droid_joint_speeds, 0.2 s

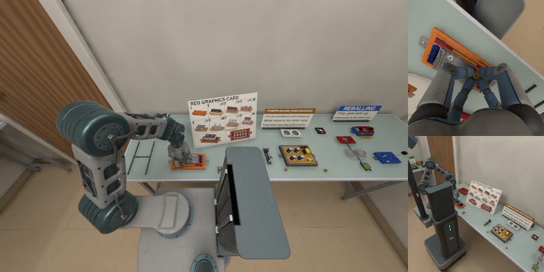R joints 1 120 18 124 -1 37 -110, 67 -277 64, 1 0 -100, 99 -17 1, 19, tips 0 -19 157, 19 0 157, 0 19 157, -19 0 157. Torso joints 581. Base. Head -90 52. Camera -60 88 746, 0 -62 -79, -100 0 0

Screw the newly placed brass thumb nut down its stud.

[-0.01, -0.01, -0.02, 0.05, 0.04, -0.06, -2.16, 0.88, 0.000, 0.000, 0.000, 0.000, 0.000, 0.000, 0.000, 0.000, 0.000, 0.000, 0.000, 0.000, -0.001, 0.000, 0.000, 0.00, 0.00, 0.00]
